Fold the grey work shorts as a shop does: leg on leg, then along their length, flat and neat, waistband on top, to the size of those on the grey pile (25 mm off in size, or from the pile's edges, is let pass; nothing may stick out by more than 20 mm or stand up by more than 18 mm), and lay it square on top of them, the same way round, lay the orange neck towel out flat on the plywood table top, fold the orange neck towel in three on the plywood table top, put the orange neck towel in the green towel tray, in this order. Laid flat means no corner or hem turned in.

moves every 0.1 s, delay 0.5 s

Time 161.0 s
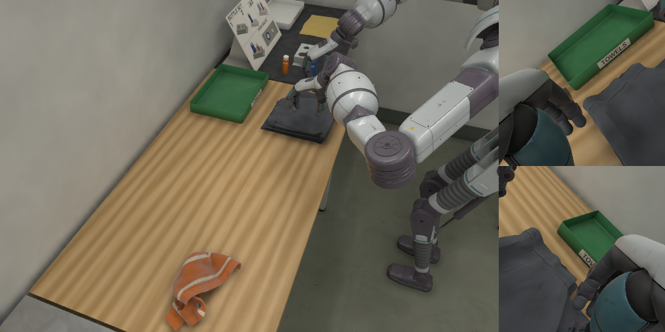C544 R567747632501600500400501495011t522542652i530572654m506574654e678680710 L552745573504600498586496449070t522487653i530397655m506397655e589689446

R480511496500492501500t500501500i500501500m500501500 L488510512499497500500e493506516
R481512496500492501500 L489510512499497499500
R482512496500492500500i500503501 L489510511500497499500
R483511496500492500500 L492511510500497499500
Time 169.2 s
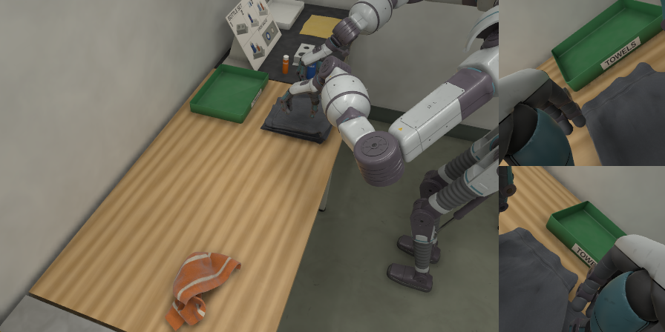C544 R567753633499600500401499511010t522543653i530573654m506573654e676682708 L551753580501600500590499457071t522487653i530396655m506396654e587696454

R499501500
hold
Rt500498500i500503500m500502500 L501500500
R502501498t500494500i500506500m500505500 L502501500500501500500
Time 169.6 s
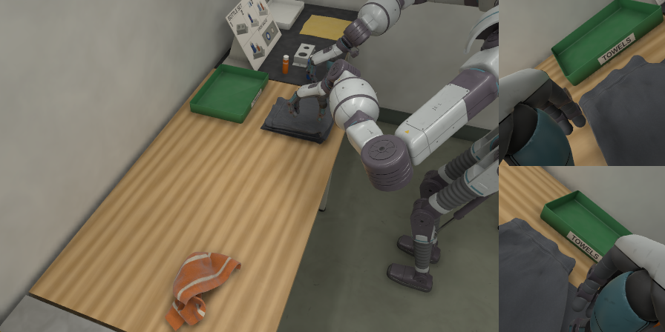C544 R575753633499600500402500519010t522543653i530573654m506573654e682685711 L556753576500600500590500456071t522487653i530396655m506396654e590694448

R503503496t500491500i500509500m500508500e499499500 L504503500
R505504494500499500500t500490500i500510500m500510500 L505503499500502500500
R506503493t500489500i500511500m500511500 L507503499
R507503493500499500500t500489500i500511500m500511500 L507504499500502500500
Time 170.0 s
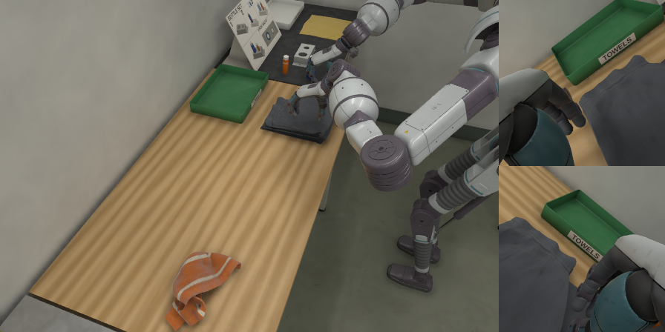C544 R575753633500600500402500519010t522543653i530573654m506574654e682685711 L556753576500600500590500456071t522487653i530396655m506396654e590694448

R508504492500498499500t500489500i500511500m500511500 L508505499500503499500
R508504491t500489500i500511500m500511500 L508504498499503499500
R508505490500498499500t500489500i500511500m500511500 L509504498499503499500
R509506490t500492500 L510505498500503500500
